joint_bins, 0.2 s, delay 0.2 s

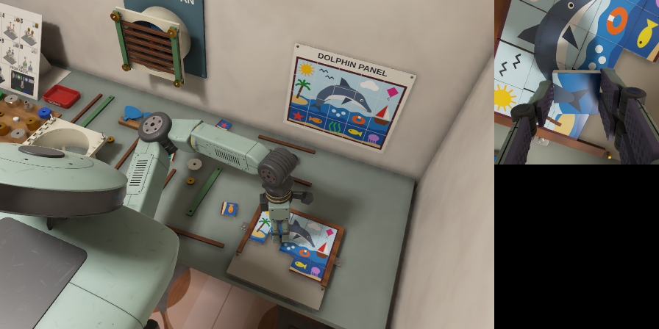R joints -21 98 69 121 74 95 -37, 519 -285 70, 0 -13 -99, -92 -39 5, 44. Torso joints 590. Base. Camera -91 -403 1040, 61 23 -76, 39 -92 4

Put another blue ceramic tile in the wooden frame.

128 123 133 133 134 125 137 82 129 128 128 128
